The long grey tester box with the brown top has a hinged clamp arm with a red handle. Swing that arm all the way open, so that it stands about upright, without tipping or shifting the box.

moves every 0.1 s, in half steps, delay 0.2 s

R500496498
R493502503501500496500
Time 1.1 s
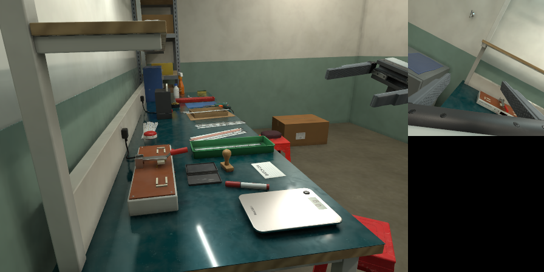C517 R580518392404507474473470591128

R479510512502500490500
R460520525502502480500
R445528540503504472495
R433534550504504468500
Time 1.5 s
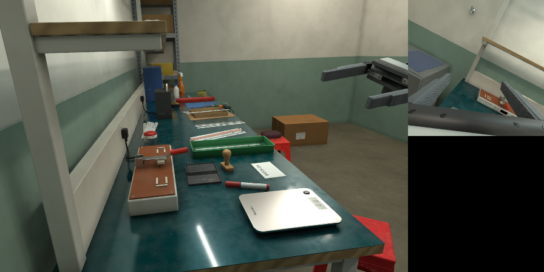C517 R576520395404514474471471591128

R425538559503504464495
R420538566503506464500
R417536567503506464493
R417534567502506468500
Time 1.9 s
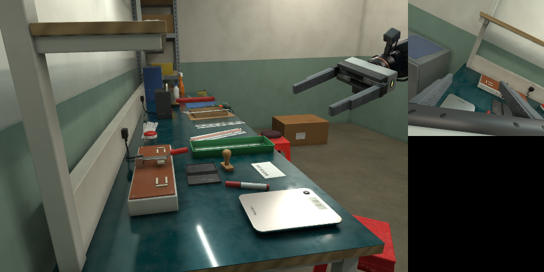C517 R561528407410537476466477591118

R419534570502506470493
R419532570501508472500
R419530570500508471492
R419530570499508473500
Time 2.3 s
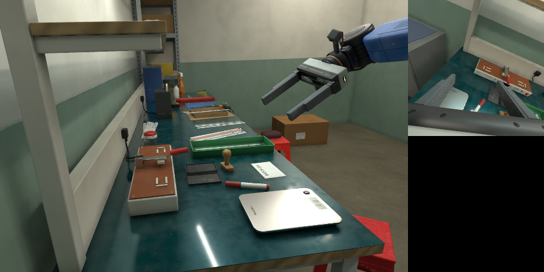C517 R544536421420556479465484592104

R419530570500508478491
R417530567500508480500
R417530567498508481491
R418534565498510481500
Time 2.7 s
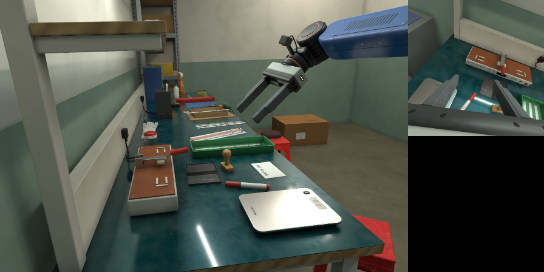C517 R527543436430570482467492594087

R418536563499510484492
R415540557499510485500
R416546555498512489495
R420548543500512492500
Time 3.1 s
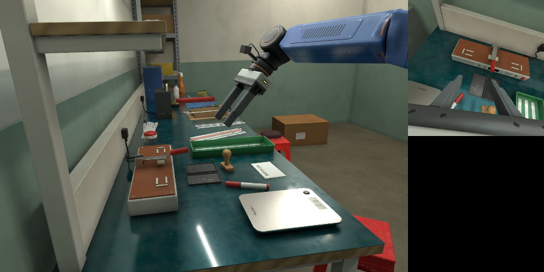C517 R510552449439578484472498596070

R430546533499512494500
R443542519501512496500
R457538510500510500500
R471526502502506500500
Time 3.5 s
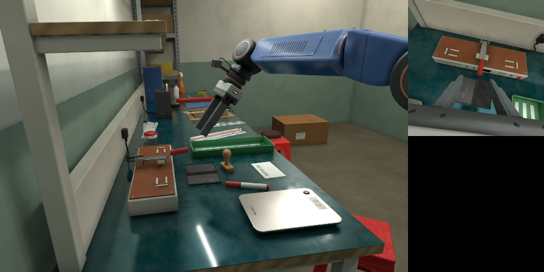C517 R496562457443581488480500598065

R482520500500504500500
R488508498
hold
hold
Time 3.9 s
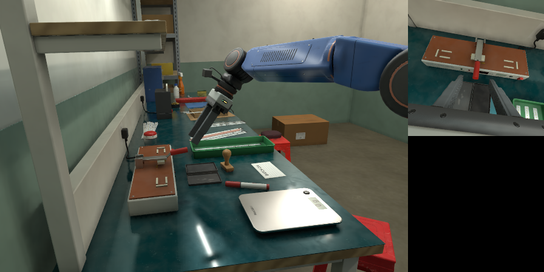C517 R491567458442581490483500599065

hold
R501496496
hold
R498498498502502500493
R491508496
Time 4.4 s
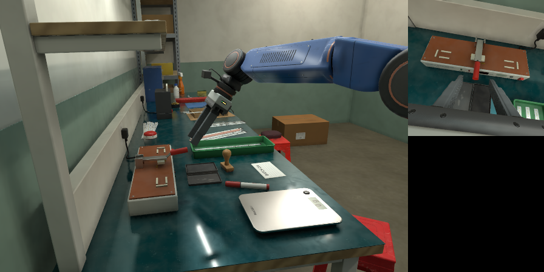C517 R491568458442581490484500599065

R481520494500500500481
R471534494
R466538495500500500474
R471534494
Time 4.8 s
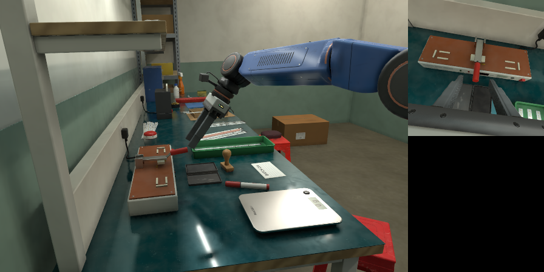C517 R487572457442581490484500599048

R477524493500500500497
R485516495
R491510496
hold
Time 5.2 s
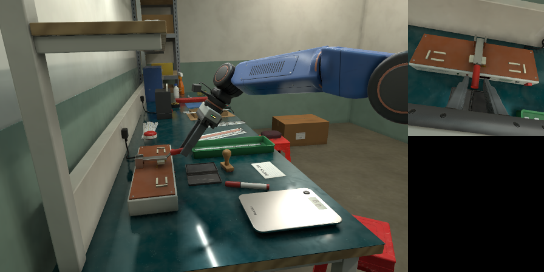C517 R482579457442581490484500599036

hold
R500496498500500500479
hold
hold
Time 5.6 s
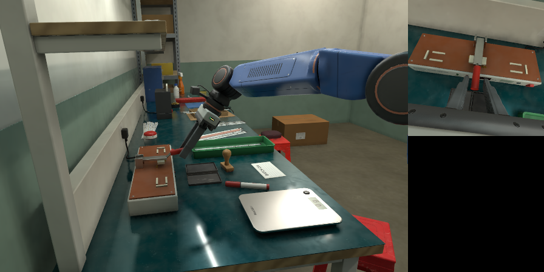C517 R482579456442581490484500599017

hold
R500496500502502500496
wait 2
R500492500500500502500
R502486500
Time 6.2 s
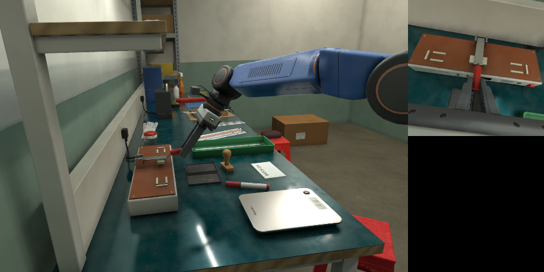C517 R482579456442581491484500599018

R500476500501500506500
R498466500500500508500
R490450498500500512500
R484446497497500514500
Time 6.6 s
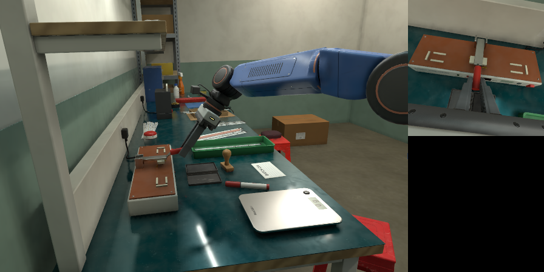C517 R481577456440580490484500599018

R474434495498500518500
R466428495498500520500
R454426493497500524507
R447426492497500526506
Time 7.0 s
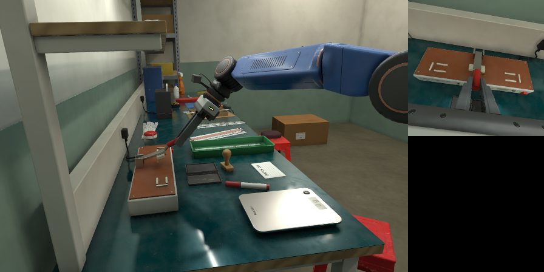C517 R477566455434574489484501599018

R439432490497500526500
R435438489497500526500
R433446489497500524500
R431454488497500524500
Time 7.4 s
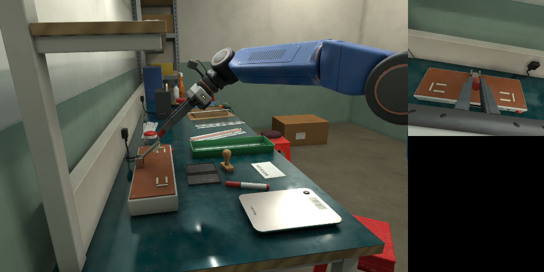C517 R466553454423563487484501599018

R433464489498502522500
R437472490498500520500
R447480492497500516500
R456486493497500514500
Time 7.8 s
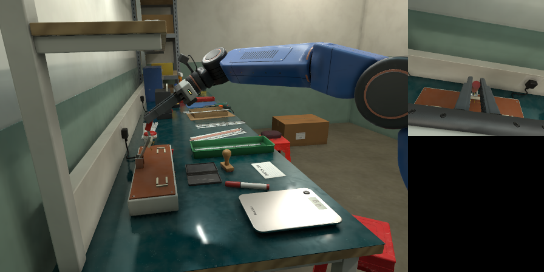C517 R453546452416552486484500599018

R468490496500502510500
R478494496500500508500
R488496498
hold
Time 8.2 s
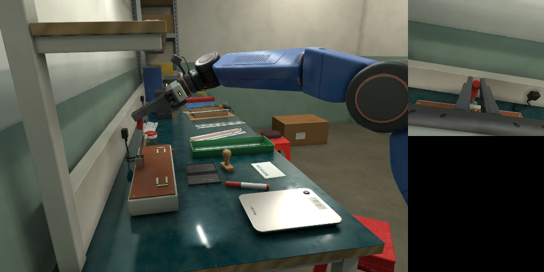C517 R446544450412546486484500599018

hold
hold
R500496498500500500500
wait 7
R500496498500500500523
hold
hold
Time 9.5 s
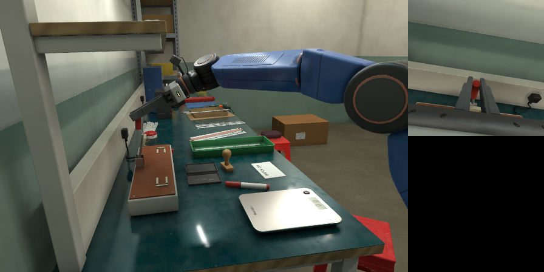C517 R445544450412545485484500599018

hold
R505494497500500500505
R518494500500502500500
R538492505500502500531
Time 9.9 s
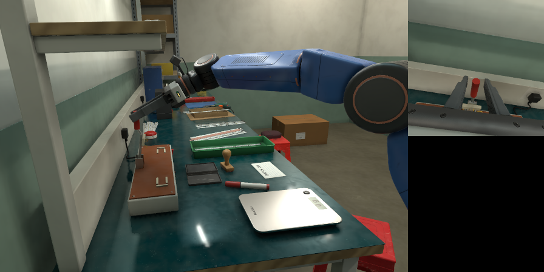C517 R445545451412545485484500599046

R566490509
R585490513500500500539
R593488512
R591488512502500500520
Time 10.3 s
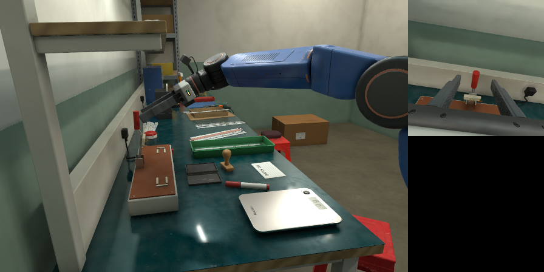C517 R457544453412545486485500599107

R578490509
R562490506
R542494504
R528492501
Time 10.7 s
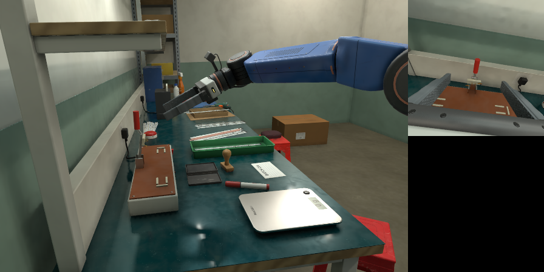C517 R473542455411544486485500599127

R512496500
hold
hold
R501496496
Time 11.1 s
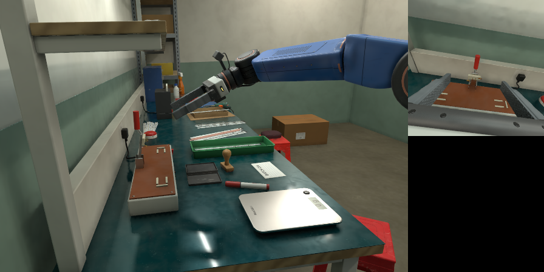C517 R477542456412545487485500599127

hold
hold
R499494496
R499492494
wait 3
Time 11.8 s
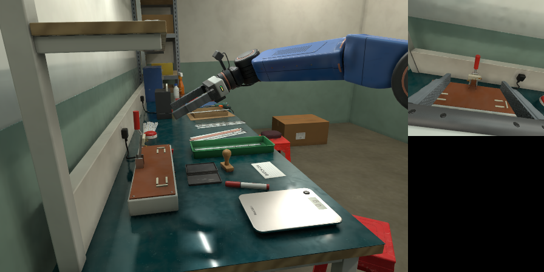C517 R477542455412545486485500599127

hold
hold
hold
hold
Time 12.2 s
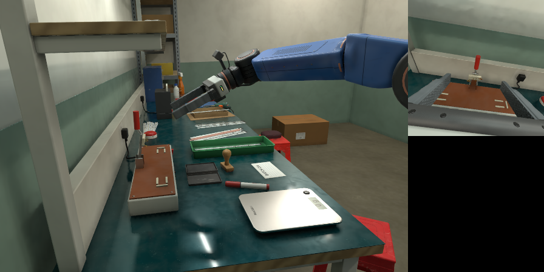C517 R477542455412545486485500599127

hold
hold
hold
hold
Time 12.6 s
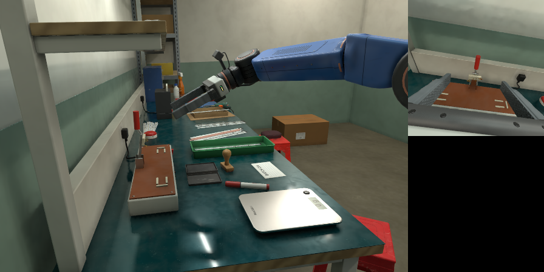C517 R477542455412545486485500599127

done
